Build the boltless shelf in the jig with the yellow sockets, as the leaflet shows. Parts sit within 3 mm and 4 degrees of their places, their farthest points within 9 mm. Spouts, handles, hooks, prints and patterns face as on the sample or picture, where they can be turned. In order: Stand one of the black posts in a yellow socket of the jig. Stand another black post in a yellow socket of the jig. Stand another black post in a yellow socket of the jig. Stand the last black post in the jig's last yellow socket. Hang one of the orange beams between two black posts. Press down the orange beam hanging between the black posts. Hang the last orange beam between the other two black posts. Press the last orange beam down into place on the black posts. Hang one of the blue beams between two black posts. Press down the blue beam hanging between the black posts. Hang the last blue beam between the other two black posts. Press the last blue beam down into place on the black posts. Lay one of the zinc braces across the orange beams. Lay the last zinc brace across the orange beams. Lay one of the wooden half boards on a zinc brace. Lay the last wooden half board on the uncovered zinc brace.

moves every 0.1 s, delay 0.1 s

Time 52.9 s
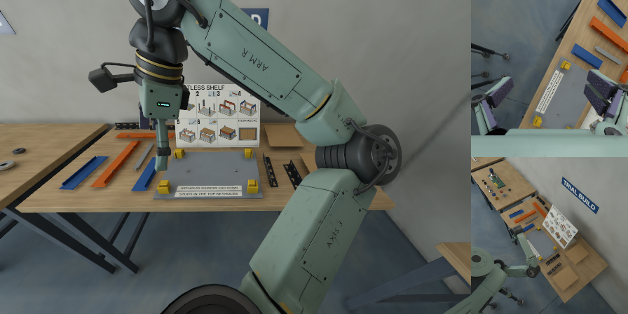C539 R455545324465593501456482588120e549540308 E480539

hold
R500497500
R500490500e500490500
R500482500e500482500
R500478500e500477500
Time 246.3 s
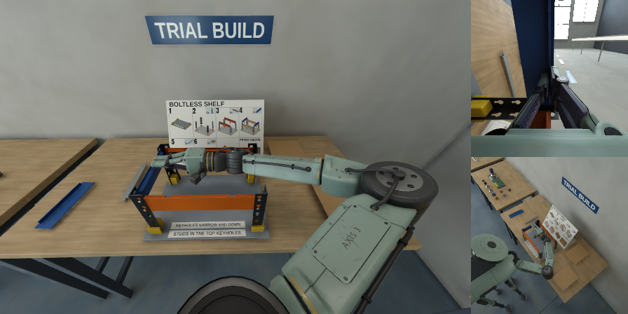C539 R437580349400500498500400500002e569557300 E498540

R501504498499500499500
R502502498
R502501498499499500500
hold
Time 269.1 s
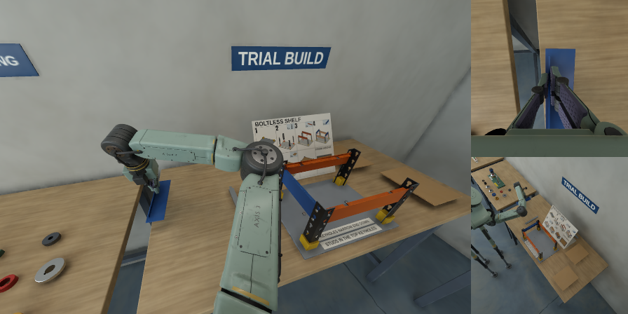C533 R421603365494595530598499521002e513555334 E483533

hold
hold
hold
E490500
E465500
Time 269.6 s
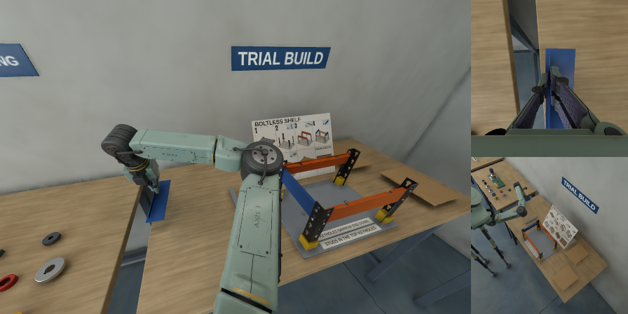C533 R421603365494595530598499521002e513555334 E483533

E431500
E399499
E382499
E382499
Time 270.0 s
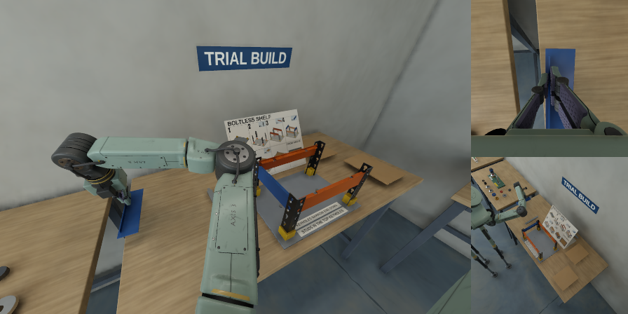C533 R394603345488595528591499542002e491555335 E471533

E401500
E436500
hold
hold
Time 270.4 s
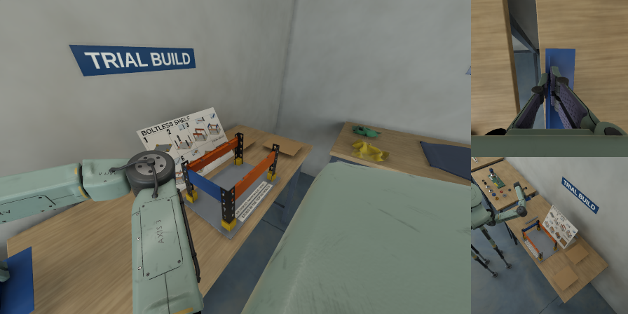C533 R355603288476595520563499578002e446555322 E445533

hold
hold
hold
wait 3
R501500502499499501500e506497502
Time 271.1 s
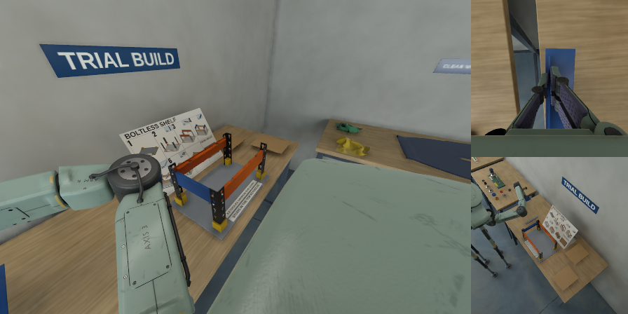C533 R353603284476595519561499579002e444555320 E443533

R501501504498499503500e513496505
R502501506496498506500e521495508
R503499507494497508500e527493509
R503497509493497510500e534491510
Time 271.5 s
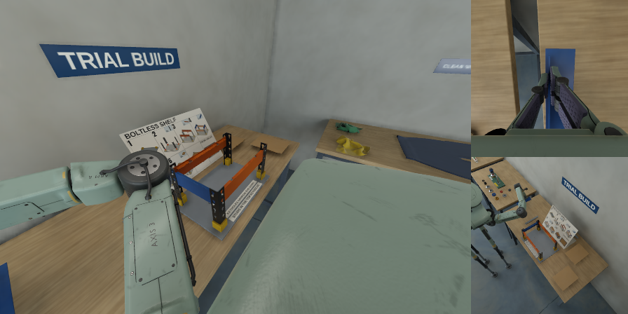C533 R354603286468594514559508581002e452553323 E443533

R503494511491497512500e540491510
R503490514489497514500e546491509
R503485516487498516500e550492507
R504479520485499519500e555495506
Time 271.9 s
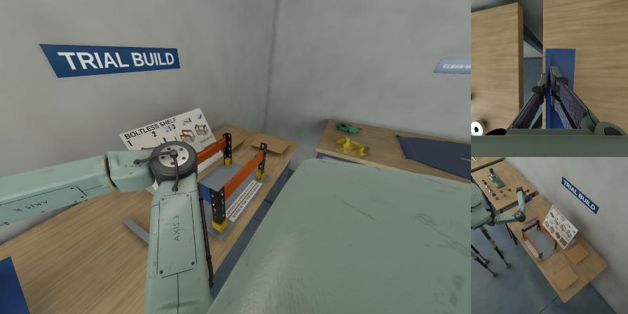C533 R355600292450586499552531580002e470549326 E443533

R504473524484500521500e557499504
R505465532482502524500e560504502
R508457542480505527500e562510499
R513449553480509530500e563518497
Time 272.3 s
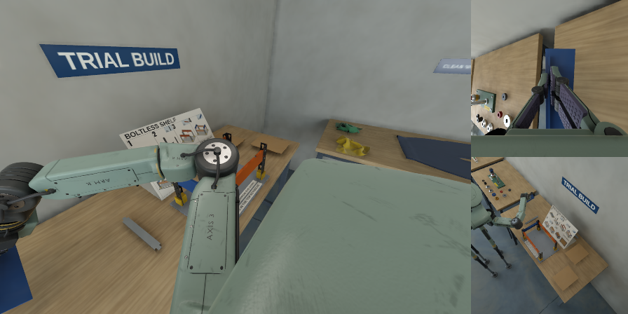C533 R357586304424563483538564567002e494551327 E443533

R520444564481513531500e562521493
R528443571484517530500e557519489
R536445575488521528500e553511484
R542450572491522524500e547505481
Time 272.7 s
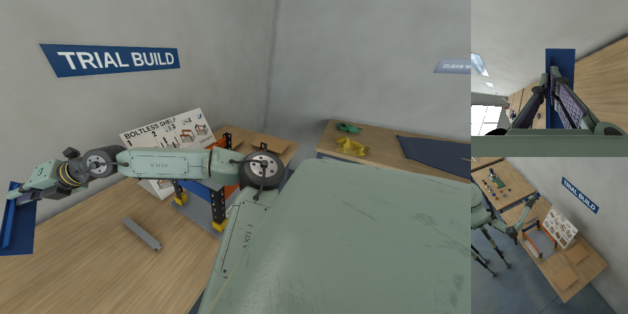C533 R369563333403522494517589543002e518558322 E443533

R543459563494521518500e540497479
R542467556497520515500e533493479
R538474544499516511500
R532481534499513508500
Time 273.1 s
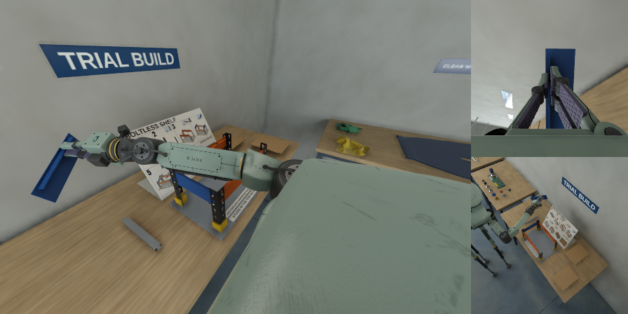C533 R386549356402500520507593535002e532556314 E443533

R523487523499510506500
R512494512
R505497505500502501500
hold
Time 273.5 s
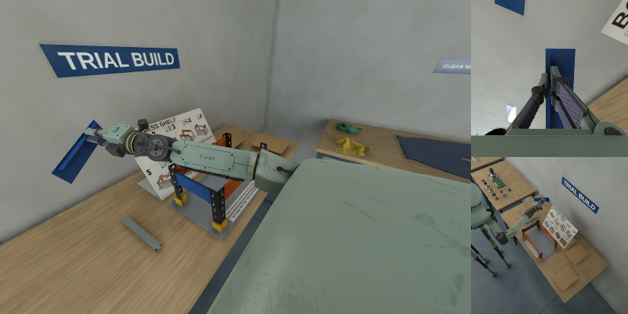C533 R393545362405495529505594534002e535555311 E443533

R499500499
hold
R500499501500501501500
R504496507499503503500
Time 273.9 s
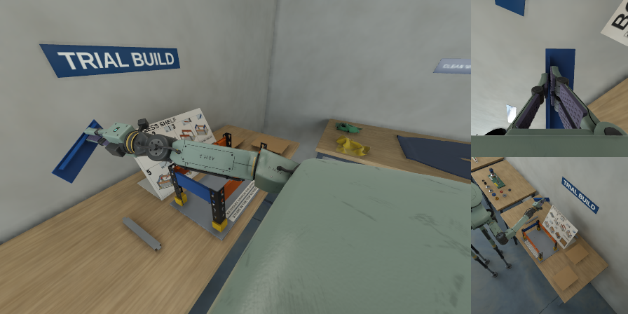C533 R393545362405495530505594534002e535554311 E443533

R509492515498506506500
R515488526496511509500
R521486535495515512500
R528486541495518513500e502491495
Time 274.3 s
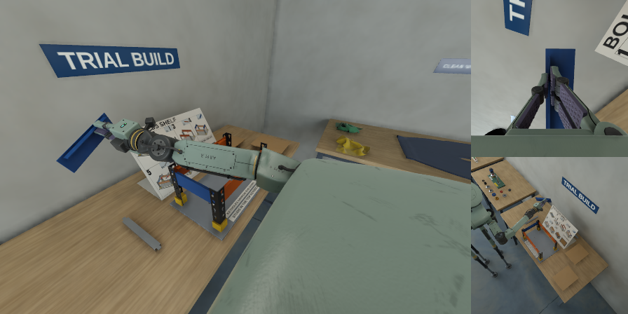C533 R399541372411485543499596529002e536551309 E443533

R532487543495520513500e501490495
R536490544495521512500e499486494
R539492542495521512500e499492497
R543495541495522511500e501501500
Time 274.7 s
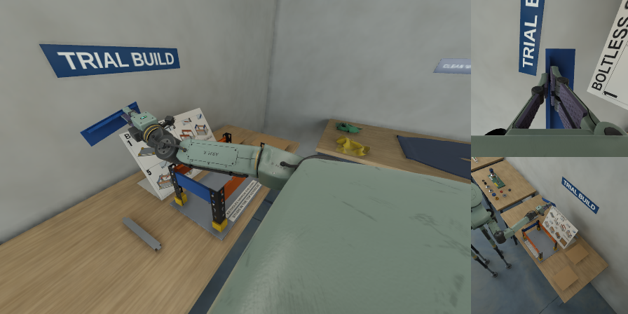C533 R411537388428476565490596525002e536548307 E443533

R545499539495523509500e502510503
R546503535495523508500e501507502
R549505533495523507500e500504501
R551506529496523506500e502509502
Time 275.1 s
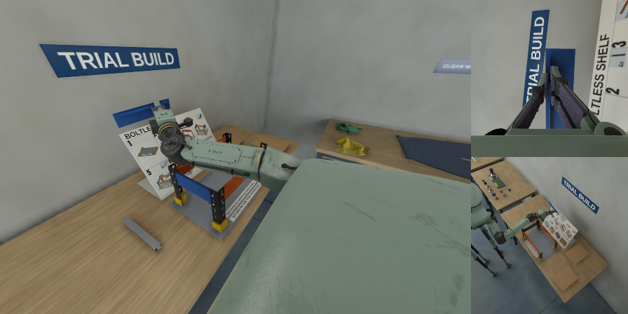C533 R430537403455473585486596523002e537550308 E443533

R552508525495523505500e501510503
R553510522495524505500e500504502
R553510517495524504500e498497501
R556512513495525503500e497496501
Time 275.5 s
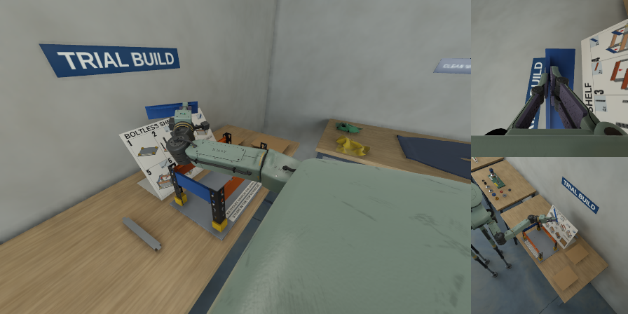C533 R455542414492478597487597520002e538552308 E443533

R557513510494526503500e497496501
R556514505494526502500e497497501
R555514500494526501500e496496501
R555514494493526500500e497497501
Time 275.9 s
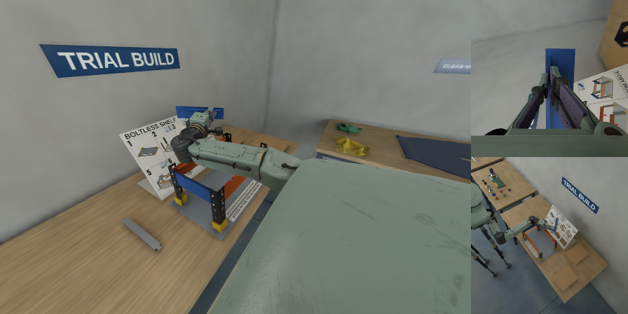C533 R475547416524486596490598517002e537551308 E443533

R555513490493527500500e496497502
R553512485492527499500e495496502
R551513482492528498500e494497503
R544513482493525498500e494499504
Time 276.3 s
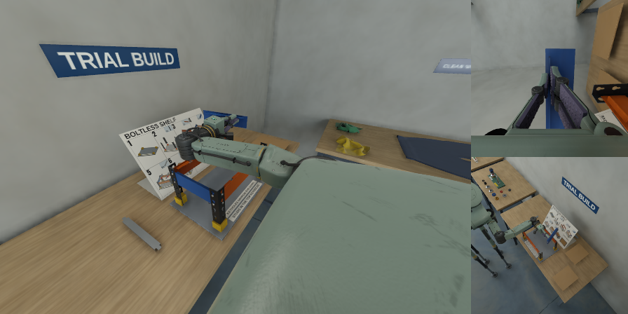C533 R501553410562496579497600507002e535549308 E443533

R538514485494522499500e495502505
R527517491496515499500
R515519496498508499500
R507517499499504499500
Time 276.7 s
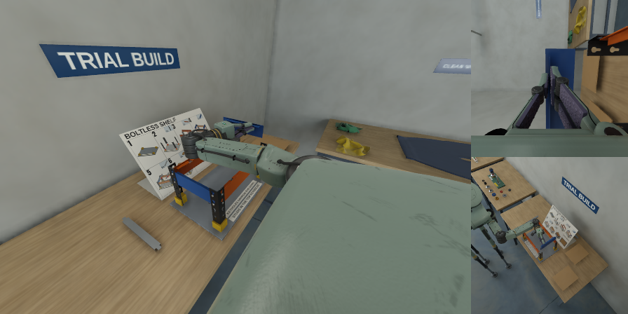C533 R512559405577500563500600500002e534550310 E443533

R502511500
R500505501
hold
hold
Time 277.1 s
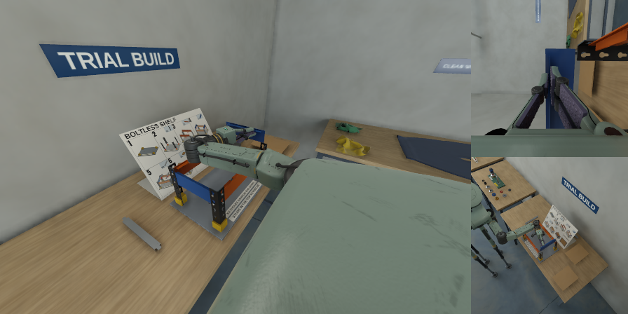C533 R513564405579500561500600500002e534553311 E443533

hold
hold
hold
R500499500
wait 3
Re497492499
Re494484498
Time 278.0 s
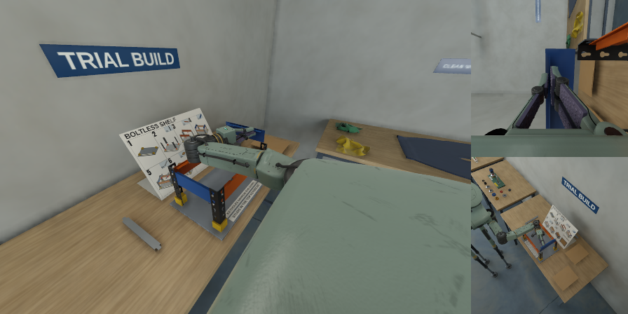C533 R513564405579500562500600500002e534552311 E443533

Re492479497
hold
Re497492498
hold
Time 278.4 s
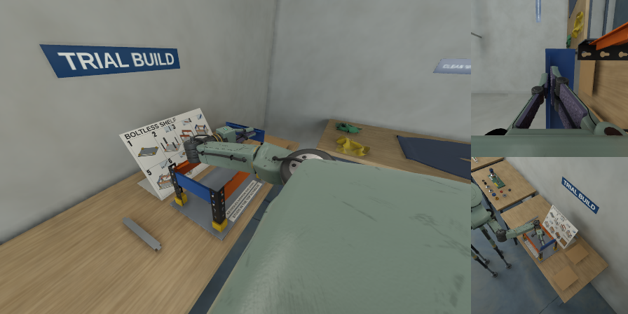C533 R513564405579500562500600500002e532546310 E443533

hold
hold
hold
R500505500
R500511500
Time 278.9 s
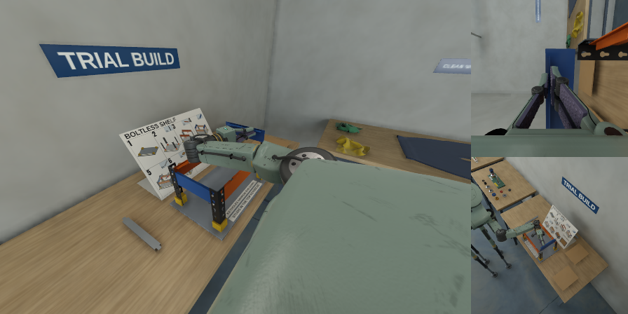C533 R513564405579500562500600500002e532546310 E443533

R500519500501501501500
R501524500
R501527500
R500526500
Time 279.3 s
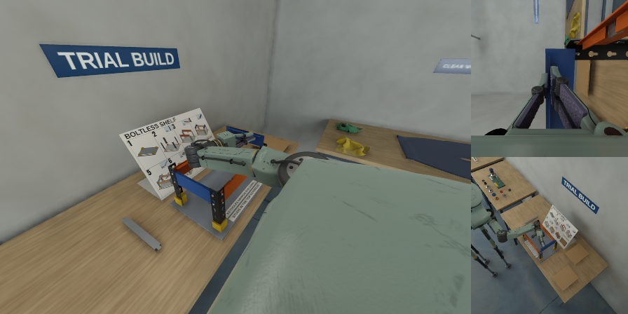C533 R514572405579500561499600500002e532551312 E443533

R499521500e499508504
R500515500
R500507499
hold
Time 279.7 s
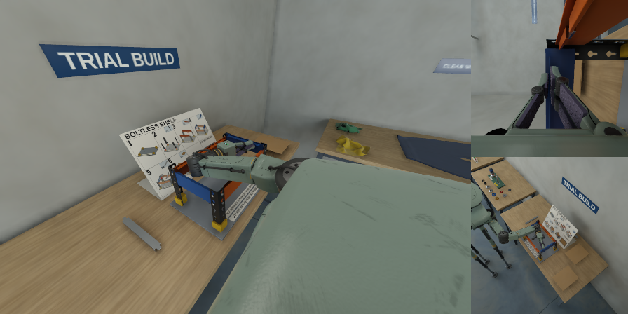C533 R513580406579500561500600500002e532554313 E443533

R500500500
hold
hold
hold
Re498494499
